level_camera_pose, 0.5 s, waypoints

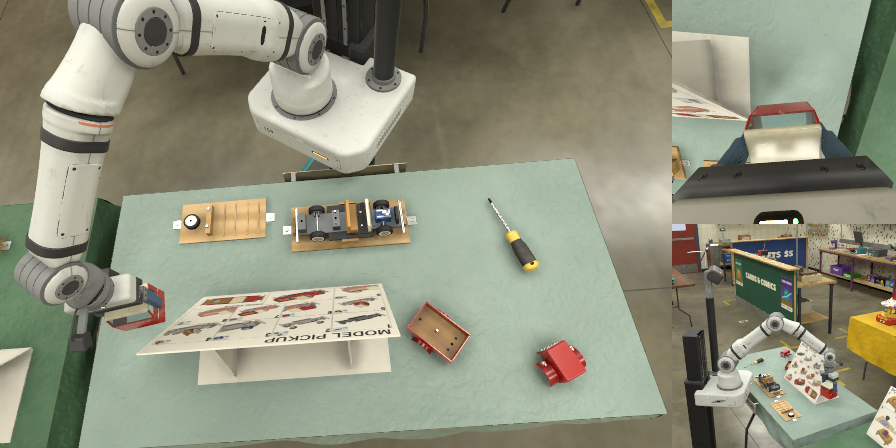R -445 745 153, -1 100 -1, -98 -1 -22, 83. Base. Camera 892, -5 92 40, 100 6 0
R389686288499600499402499478083 B500500500

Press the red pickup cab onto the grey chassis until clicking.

R418680322500600499423499436073
